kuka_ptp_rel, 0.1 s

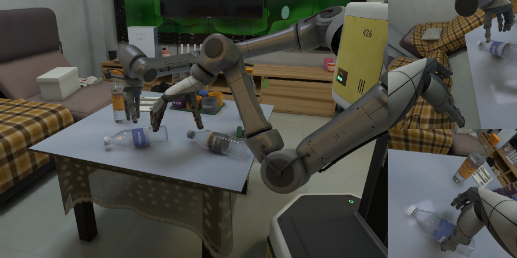R joints 65 34 -56 68 49 -101 114, 777 -258 602, -7 24 -97, 26 -93 -25, 91, tips 10 -3 134, 25 104 136, 6 105 135, -11 105 131. L joints 40 -5 -30 110 -7 -116 38, 596 0 684, 0 0 -100, -100 0 0, 104, tips 9 10 133, 25 -112 135, 6 -113 135, -11 -113 131. Torso joints 423. Base. Camera 570 800 1022, -2 -92 -40, -100 2 0

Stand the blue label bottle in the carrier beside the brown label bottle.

R: PTP_REL {A1 -0.64, A2 -0.71, A3 -0.38, A4 -0.70, A5 -0.57, A6 0.95, A7 0.24}
R: GRIP(82.6)
R: SET_thumb({thumb_x 0.5, thumb_y 1.0, thumb_z 0.0})
